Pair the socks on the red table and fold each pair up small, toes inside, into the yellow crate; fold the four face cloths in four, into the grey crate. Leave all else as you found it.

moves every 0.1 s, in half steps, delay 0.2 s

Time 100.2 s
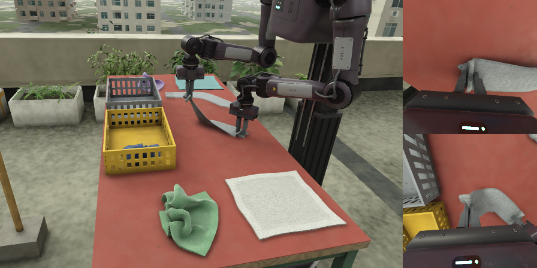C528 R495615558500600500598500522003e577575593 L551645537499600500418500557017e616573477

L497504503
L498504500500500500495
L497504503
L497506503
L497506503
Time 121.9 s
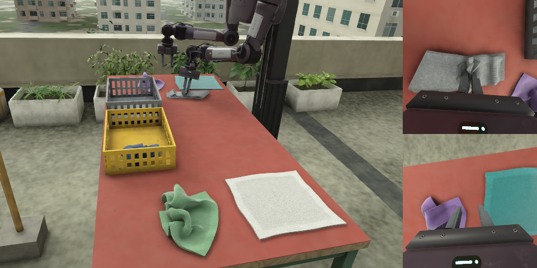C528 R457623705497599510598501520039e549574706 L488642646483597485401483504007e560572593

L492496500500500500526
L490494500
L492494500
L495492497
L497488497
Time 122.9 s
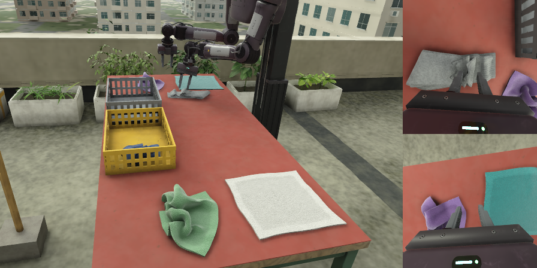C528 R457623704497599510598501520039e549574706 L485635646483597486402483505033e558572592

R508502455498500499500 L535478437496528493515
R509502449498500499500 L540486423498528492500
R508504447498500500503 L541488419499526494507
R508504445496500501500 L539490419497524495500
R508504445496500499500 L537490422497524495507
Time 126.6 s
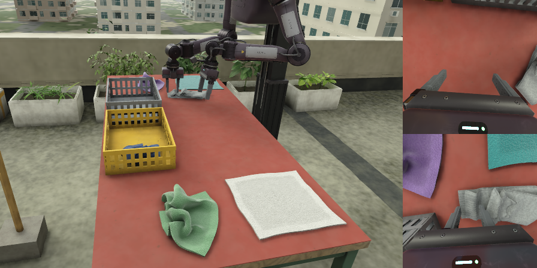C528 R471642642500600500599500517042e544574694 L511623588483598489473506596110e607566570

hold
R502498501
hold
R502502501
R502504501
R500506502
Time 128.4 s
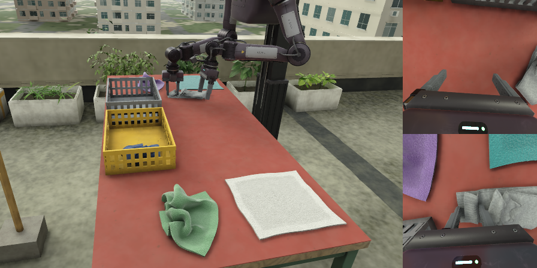C528 R471645643501600500599499516042e543574693 L511623588483598489473506596110e607566571

hold
hold
R500504502500500502494
R502504501
R505506503498500500490
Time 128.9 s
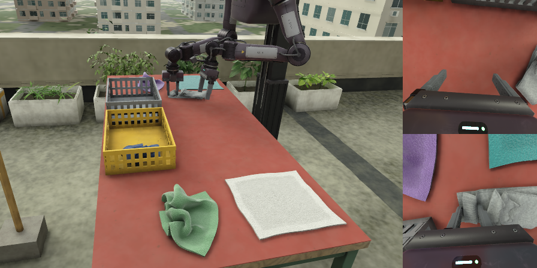C528 R471645642501600500599499516031e543574693 L511623588483598489473506596110e607566571

R505506503498500500490
R507504503500500502497
R507506504
R507506504500500500491
R509506504500500500491
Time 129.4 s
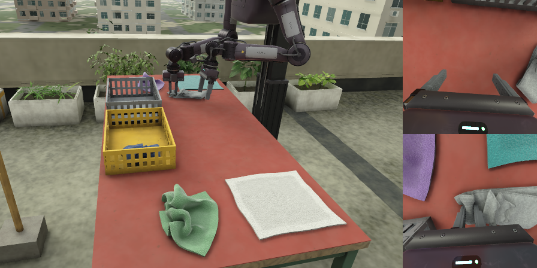C528 R471645643500600500599500516018e544574693 L511623588483598489473506596110e607566571

R509506502
R509506504500500500497
R509506504500500500495
R509506504
R509508504
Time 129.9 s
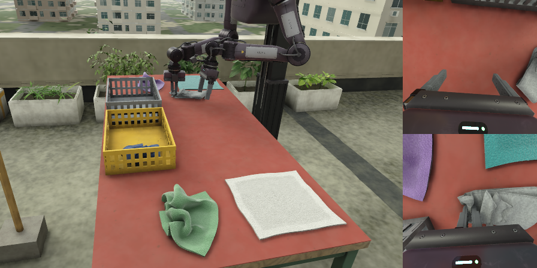C528 R473645643500600500599500516006e545574694 L511623588483598489473506596110e607566571

R511506504
R512506506
R509508504
hold
hold
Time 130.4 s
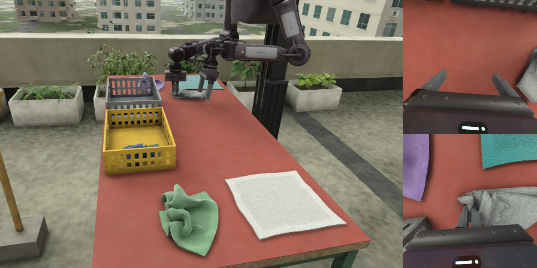C528 R474645643500600500599501516006e546575695 L511623588483598489473506596110e607566571

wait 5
R505506505
R507500504
R507490504
R509478504501498498500
R513468503
R516464500500500500500
R519466502500502500500
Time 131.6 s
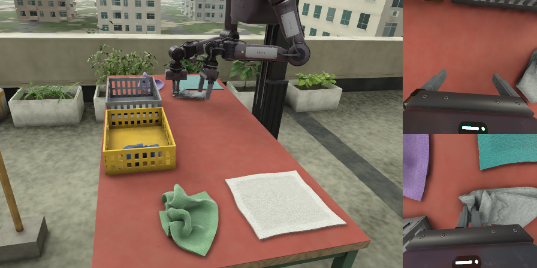C528 R475643643501600501599499516006e547575696 L511623588483598489473506596110e607566571

R524468505
R526472504500502500500
R528474504499502502500
R530478505499502504500
R530480505500502508500
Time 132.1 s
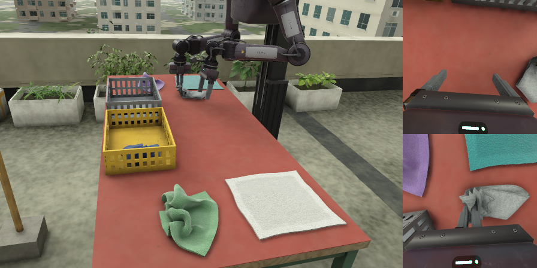C528 R481634644500600501599499515006e549575701 L511623588483598489473506596110e607566571

R530484505498502511500
R526488504498502509500
R519492504499502504500
R511496502
hold
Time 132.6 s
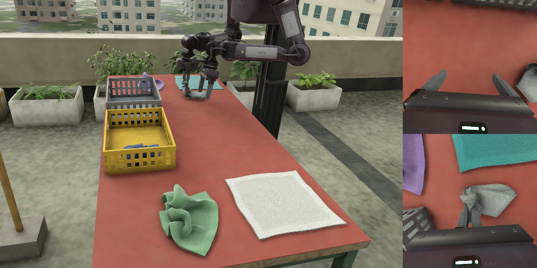C528 R488629645493600499599507513006e553573711 L511623588483598489473506596110e607566571

hold
R500500502
hold
hold
R509498502499500506500
R519498504498500511500
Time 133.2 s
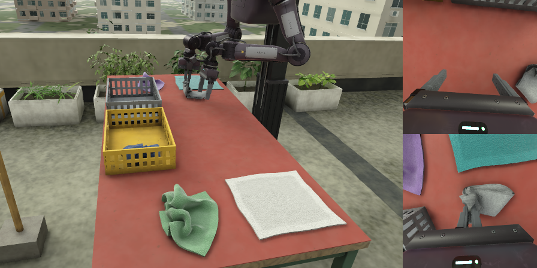C528 R489628645493600499599507513006e553573712 L511623588483598489473506596110e607566571

R528498506497500513500
R536496506498502517500
R538496506498502519500
R538498506497502521500
R538502504496502519500
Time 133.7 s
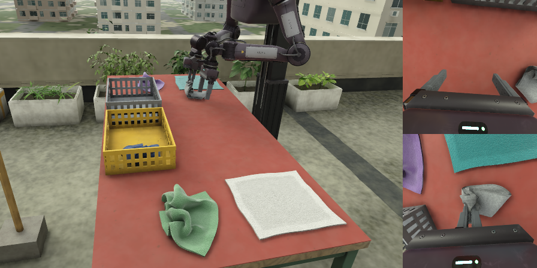C528 R495628646482598498598518512006e550570723 L511623588483598489473506596110e607566571

R536508504496502519500
R536512504498500519500
R534518506498500519500
R534522505498502519500e408486447
R532524505498500519500e422492419
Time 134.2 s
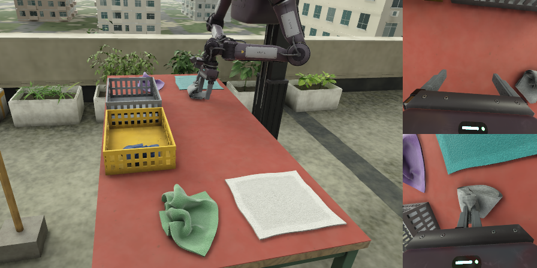C528 R504629647464593496593537510006e524562733 L511623588483598489473507596110e607566571

R530526505499500521500e428492400
R524530507499500521500e441488395
R518530506500500516500e463490410
R509524504501500512500e481496437
R505514503500500508500e494498464
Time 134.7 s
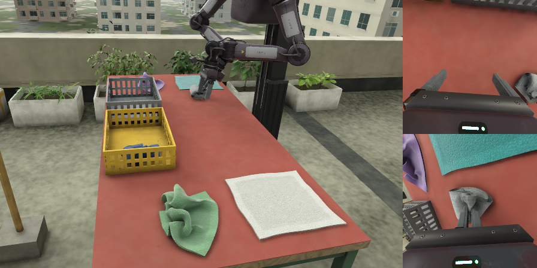C528 R511636648446584494584554508006e502558711 L511623588483598489473507596110e607565570

R505506503e499500488
Re502502501
hold
R502498501
hold
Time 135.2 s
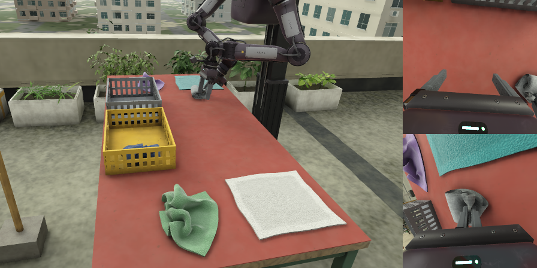C528 R512640648441580494580559508006e499557701 L511623588483598489473506596110e607566571

hold
R502500501502500500505
R502500501502502500515
R504498501
R506494501
R507494503
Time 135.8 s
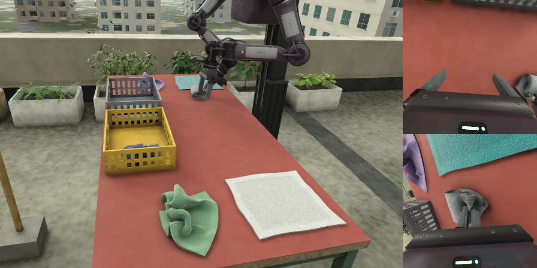C528 R512640648441581495581559508006e500557701 L511623588483598489473506596110e607566571

R509494502e487490497
R515496503500500498500e492494500
R521496503501500496500
R528496504501500494500
R528494504500500492500
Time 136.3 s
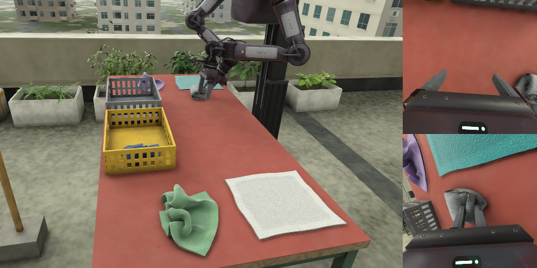C528 R514639649442581495581558507021e497555698 L511623588483598489473506596110e607566571

R528490504502500489500
R526484504501500487503e500500537
R517476504501498485500
R506470507503498485506
R494462512504496481500
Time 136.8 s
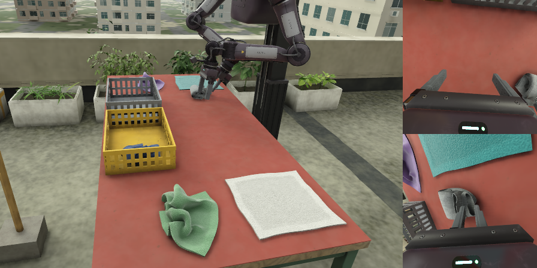C528 R522637649450586496586551508021e498556702 L511623588483598489473506596110e607566571

R488456517503496477506
R479464525503496479500
R474478531505494485500
R470486531506492488500
R466486532504494489500
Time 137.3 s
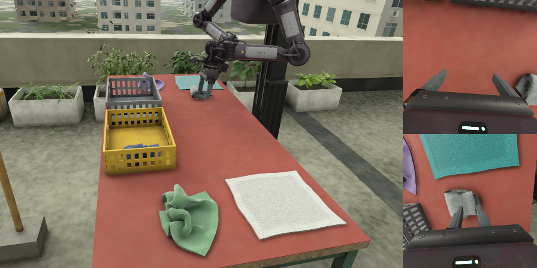C528 R520627653468595498594532512031e511557729 L511623588483598489473506596110e607566571

R463488535504494491500
R462492540504496493503
R460492540504496493505
R450490551504496491500
R442490559506494488505e609522440
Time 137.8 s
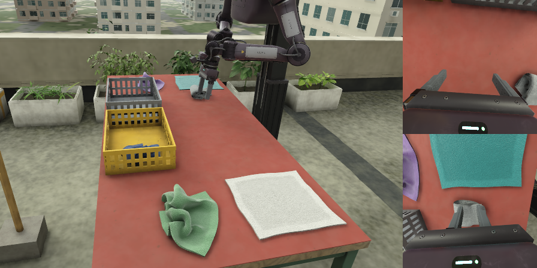C528 R510624662478598500596521520031e545560744 L511623588483598489473506596110e607566571

R439494565507492486500
R434496560507492486500
R433498558506488490500
R431498557504484493503
R431498555503482495500
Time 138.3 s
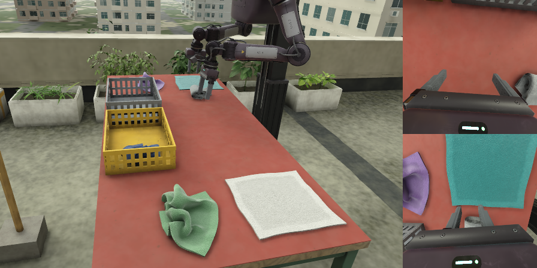C528 R495622678491599504596508527039e569565728 L511623588483598489473506596110e607566571

R430498551503482495500
R432498551503482495500
R433498548503482495500
R447500537503486495500
R463498525501490498503
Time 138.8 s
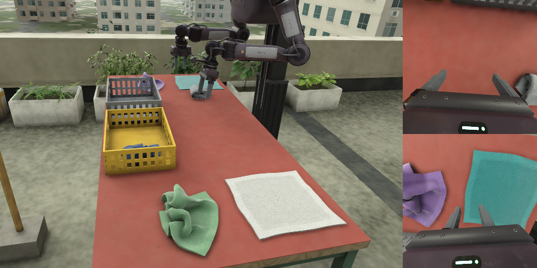C528 R475622693496600506590501543042e562572714 L511623588483598489473506596110e607566571

R482498512
hold
hold
hold
hold
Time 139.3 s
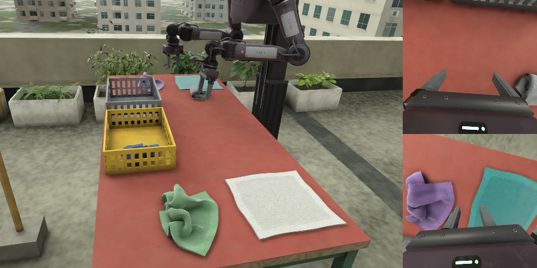C528 R466622699498600506586498551045e555573710 L511623588483598489473507596110e607566571

hold
L501500514
L501500533500500502500
L502500553
L501500567500502502500
